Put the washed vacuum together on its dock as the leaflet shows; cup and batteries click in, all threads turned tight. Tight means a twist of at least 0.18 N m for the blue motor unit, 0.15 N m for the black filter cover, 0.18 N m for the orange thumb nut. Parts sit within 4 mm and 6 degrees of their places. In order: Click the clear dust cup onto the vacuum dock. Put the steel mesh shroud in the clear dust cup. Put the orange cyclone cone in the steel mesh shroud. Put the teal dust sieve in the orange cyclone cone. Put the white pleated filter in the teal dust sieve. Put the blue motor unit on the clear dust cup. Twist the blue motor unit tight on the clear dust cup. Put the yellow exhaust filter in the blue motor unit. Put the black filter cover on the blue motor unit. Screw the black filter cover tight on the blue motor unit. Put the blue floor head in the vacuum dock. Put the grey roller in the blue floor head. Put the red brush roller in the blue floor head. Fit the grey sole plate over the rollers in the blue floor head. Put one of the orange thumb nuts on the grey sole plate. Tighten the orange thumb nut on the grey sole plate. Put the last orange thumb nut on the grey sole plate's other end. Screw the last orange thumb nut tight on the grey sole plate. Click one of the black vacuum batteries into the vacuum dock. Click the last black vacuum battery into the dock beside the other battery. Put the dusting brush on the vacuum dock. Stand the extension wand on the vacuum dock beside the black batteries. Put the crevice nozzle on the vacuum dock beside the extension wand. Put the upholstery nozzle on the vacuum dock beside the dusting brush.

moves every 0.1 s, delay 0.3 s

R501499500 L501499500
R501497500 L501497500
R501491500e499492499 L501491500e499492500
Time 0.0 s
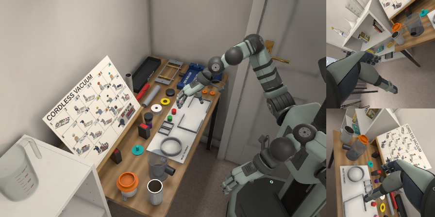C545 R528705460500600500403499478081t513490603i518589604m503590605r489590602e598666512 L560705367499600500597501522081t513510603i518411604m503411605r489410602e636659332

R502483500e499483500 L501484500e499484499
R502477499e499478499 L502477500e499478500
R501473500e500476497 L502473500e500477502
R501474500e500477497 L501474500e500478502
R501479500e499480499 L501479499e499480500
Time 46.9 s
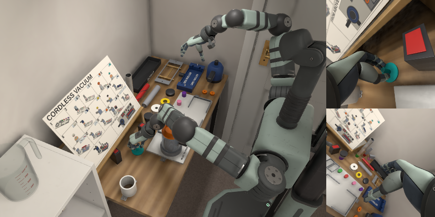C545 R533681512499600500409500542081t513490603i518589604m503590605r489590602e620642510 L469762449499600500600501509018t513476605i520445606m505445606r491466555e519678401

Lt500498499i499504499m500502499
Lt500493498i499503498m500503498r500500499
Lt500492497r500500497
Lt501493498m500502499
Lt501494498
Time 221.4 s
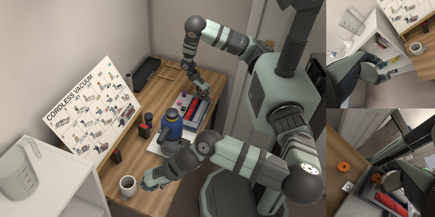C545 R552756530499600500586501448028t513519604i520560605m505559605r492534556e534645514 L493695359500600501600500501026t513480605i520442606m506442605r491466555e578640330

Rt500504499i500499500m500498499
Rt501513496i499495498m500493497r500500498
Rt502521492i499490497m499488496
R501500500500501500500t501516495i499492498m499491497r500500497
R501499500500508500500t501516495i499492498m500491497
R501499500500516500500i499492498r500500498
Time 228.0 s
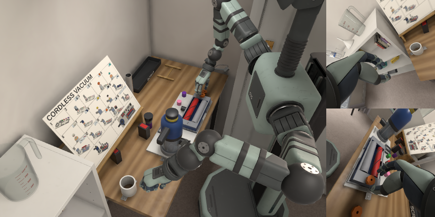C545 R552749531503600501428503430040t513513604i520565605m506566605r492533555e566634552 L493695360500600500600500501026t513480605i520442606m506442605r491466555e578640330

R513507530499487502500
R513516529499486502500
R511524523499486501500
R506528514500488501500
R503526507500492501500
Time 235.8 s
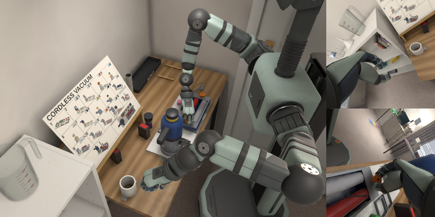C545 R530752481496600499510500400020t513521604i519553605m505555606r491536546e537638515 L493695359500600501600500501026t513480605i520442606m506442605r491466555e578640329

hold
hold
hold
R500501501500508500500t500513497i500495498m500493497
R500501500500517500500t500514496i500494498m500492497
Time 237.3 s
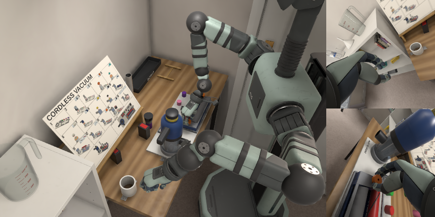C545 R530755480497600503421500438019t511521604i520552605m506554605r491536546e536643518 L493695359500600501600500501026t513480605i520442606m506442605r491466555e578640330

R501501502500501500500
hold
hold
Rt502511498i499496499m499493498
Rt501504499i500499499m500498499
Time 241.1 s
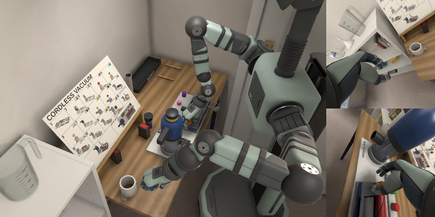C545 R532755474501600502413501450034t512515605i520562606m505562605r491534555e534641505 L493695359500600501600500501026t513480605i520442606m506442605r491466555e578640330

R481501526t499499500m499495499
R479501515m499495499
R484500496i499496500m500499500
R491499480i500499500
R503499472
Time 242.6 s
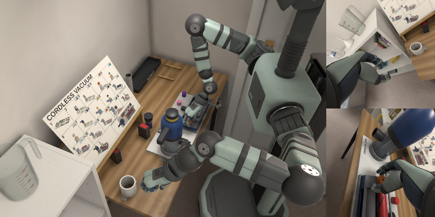C545 R533755480501600501413501450035t514517605i520562605m506567606r491534555e536644518 L493695359500600501600500501026t513480605i520442606m506442605r491466555e578640330

R490500481
R503500472
R514499471
R523498477t505503500i500501500
R526498486t512509501
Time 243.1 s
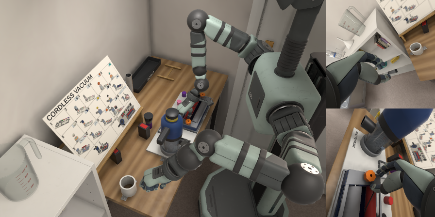C545 R525755483501600501413501450033t513517605i520562605m505562605r491534555e536641517 L493695360500600500600500501026t513480605i520442606m506442605r491466555e578640330

R519500504t506507500
R509500519t501502500
R497500529
R488500531t499498500i500501500m500501500
R481501526
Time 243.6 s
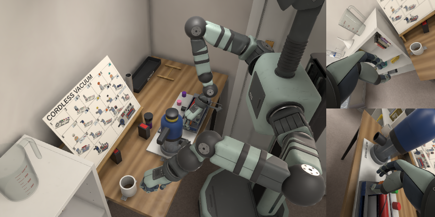C545 R534755474501600502413501450034t513516605i520562605m506562605r491534555e534643510 L493695359500600501600500501026t513480605i520442606m506442605r491466555e578640330

R481501514m499497499
R495500493
R509499478m499500500
R510499482m500501500
hold
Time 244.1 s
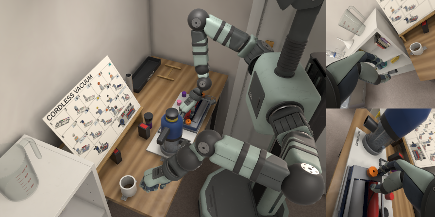C545 R527755487501600501413501450035t513516605i520564606m506563605r491534555e538642524 L493695359500600500600500501026t513480605i520442606m506442605r491466555e578640329

R502500500
hold
R500500504t500501500i500498500m500499500
R493499516499500501500t500504500
R487499524498500501500t500509498i500496499m500496499r500500498
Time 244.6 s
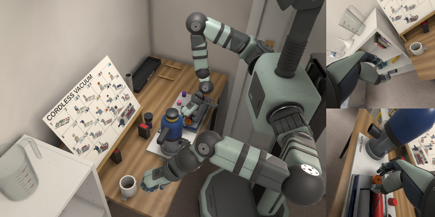C545 R530755480501600502413501451036t513516605i520564605m505564605r491534555e536643517 L493695359500600501600500501026t513480605i520442606m506442605r491466555e578640330

R488500510t499500500i501500500m500499500r501500500
R493500488i500501500
R504500473r500500501
R515500470t500498500
R523499477
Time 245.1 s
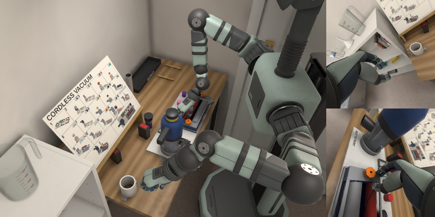C545 R526755487500600500413500451028t513521604i520561605m505562605r491534555e538643524 L493695359500600501600500501026t513480605i520442606m506442605r491466555e578640329

R526498487t509506500
R519499505t506505500
R509500519t502502500
R497500529
R488501531t499500500
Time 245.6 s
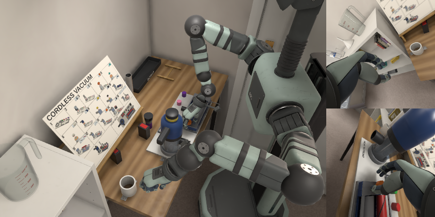C545 R533755475500600500413500450034t511515604i520562605m505562605r492534555e534644512 L493695359500600501600500501026t513480605i520442606m506442605r491466555e578640330

R481501526m499493499
R480501515i499493499m499495499
R484500496
R491500481i500499500m500500501
R503500472m500501500
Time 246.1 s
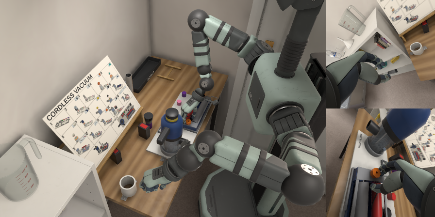C545 R531755485500600500413500450037t513517604i521568606m505564605r492534555e539645528 L493695359500600501600500501026t513480605i520442606m506442605r491466555e578640329

R514499471
R523499478
R526499487
R519499505t506505500
R509499520t502502500
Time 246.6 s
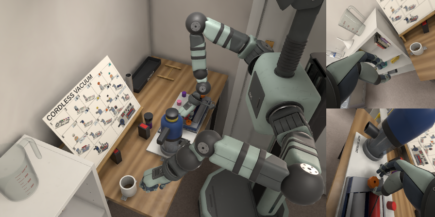C545 R527756478500600501413500450039t504510604i520562605m505562605r492534555e535643515 L492695359500600500600500501026t513480605i520442606m506442605r491466555e578640330

R497500529
R487501531t499500500
R481501526m499492499
R480501515
R484500496i499495500m500498500
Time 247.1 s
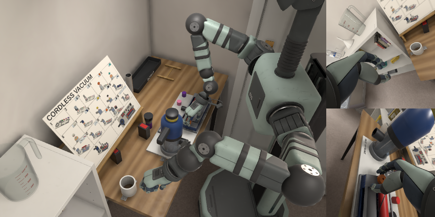C545 R534755481500600499413500450036t514517604i520562605m506569606r492534555e537647525 L493695359500600501600500501026t513480605i520442606m506442605r491466555e578640329

R491500480i500499500
R503500472m500501500
R514499472
R523499478
R526499487t509507500
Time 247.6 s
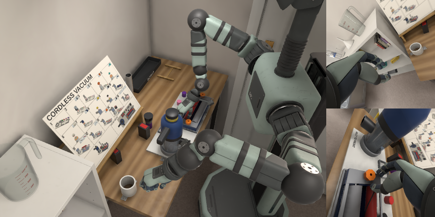C545 R525756485500600500413500450032t513517604i520562605m505561605r492534555e537643522 L493695360500600500600500501026t513480605i520442606m506442605r491466555e578640330

R519499505t505505500
R509499519t502501500
R497500529t500500501
R487501532t499497500i500502500m500501500
R481502526t499495500i500505500m498499499
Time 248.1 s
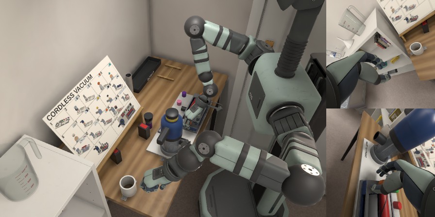C545 R534755476500600500413500450033t513517604i520562605m505562605r492534555e534646516 L493695359500600501600500501026t513480605i520442606m506442605r491466555e578640330

R482501515
R495499494i499500500m500502500
R509499478500499501500
R510500482500491501500
R505500493500482500500
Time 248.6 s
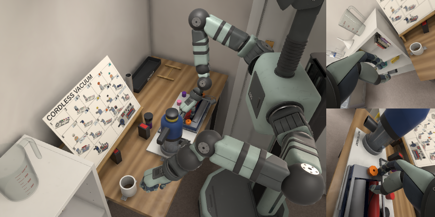C545 R528756488500600500413500450041t512513605i520567605m505567605r492534555e539645529 L493695359500600500600500501026t513480605i520442606m506442605r491466555e578640329

R501500501500470500500
R501499502499461500500
R501499501499458500500
R501499501500457500500
R501500500500457500500
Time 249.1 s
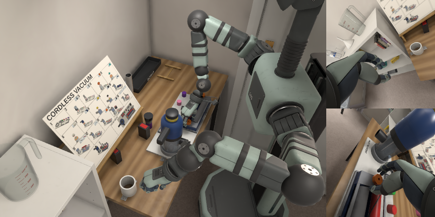C545 R530756481500600500430500429043t512512605i520567606m505567605r492534555e539645527 L493695359500600501600500501026t513480605i520442606m506442605r491466555e578640330

R501500500499457500500
R501499501499457499500
R502499501500458499500
R502500500500458500500
R501500500500457500500
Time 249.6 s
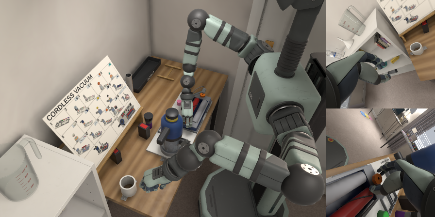C545 R530756481499600500503500400043t512512605i520567606m505567605r492534555e537642521 L493695359500600501600500501026t513480605i520442606m506442605r491466555e578640330

R501499501500457500500
R502499501500459499500t500502500i500498500m500498500
R501500501500467499500i500499500m500499500
R501500500499476500500t501507500i500497500m500497500r500500499
R501500501499487500500t500501500i500498500m500499500r500500501
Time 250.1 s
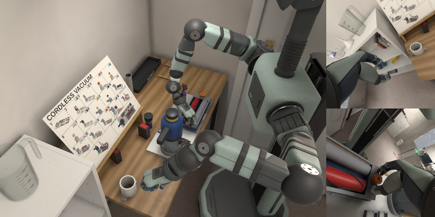C545 R530756481500600500575500434043t512512605i520567606m505567605r492534555e533644502 L493695359500600501600500501026t513480605i520442606m506442605r491466555e578640329

Rt500503500m500499500r501500500
Rt500499500m500499500r500500501
hold
hold
R501499500501500502500t500499500
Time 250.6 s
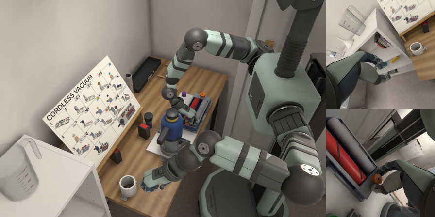C545 R530756481501600499594499467036t513516605i520564606m505565605r492534556e533645490 L493695359500600501600500501026t513480605i520442606m506442605r491466555e578640330

R501499500501500503500t500502500i500497500m500499500
Rt500505500i500494500m500495500
hold
R501499501t500505500i500494500m500495500
Rt500505500i500494500m500495500
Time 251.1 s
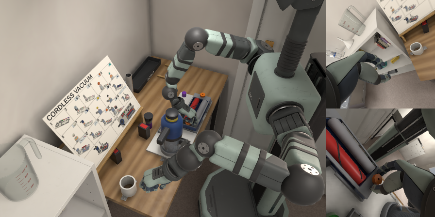C545 R530756481499600500594501467036t513515605i520564606m505564605r492534556e533644489 L493695359500600501600500501026t513480605i520442606m506442605r491466555e578640329

Rt500505500i500494500m500495500
Rt500502500i500499500m500500501
Rt501509497i499495498m500497498r500500499
Rt502519494i498490497m500492497r500500497
Rt502525490i498486495m499488495
